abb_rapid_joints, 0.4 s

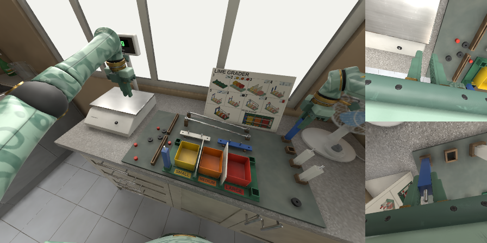R joints 102 52 -113 51 -105 96 -107, 543 -517 136, 0 0 -100, -96 26 0, 19. L joints 91 23 -63 42 117 -131 -131, 626 287 223, 1 0 -100, -26 -97 0, 16. Torso joints 400. Base. Camera 128 3 531, 72 3 -70, 4 -100 0
T_ROB_R: MoveAbsJ [102.0,52.3,-112.8,51.1,-104.6,96.0,-107.1], vmax, fine, tool0;
T_ROB_R: g_MoveTo 19.5;
T_ROB_L: MoveAbsJ [91.4,23.0,-63.5,42.4,116.8,-131.3,-131.0], vmax, fine, tool0;
T_ROB_L: g_MoveTo 15.9;
Set_torso [400.1];
Set_base [0.0,0.0,0.0];

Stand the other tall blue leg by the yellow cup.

T_ROB_R: MoveAbsJ [109.0,53.4,-113.6,61.1,-108.0,101.3,-101.0], vmax, fine, tool0;
T_ROB_R: g_MoveTo 0.5;
T_ROB_L: MoveAbsJ [91.4,23.0,-63.4,42.3,116.7,-131.3,-131.2], vmax, fine, tool0;
Set_base [0.0,0.1,0.0];
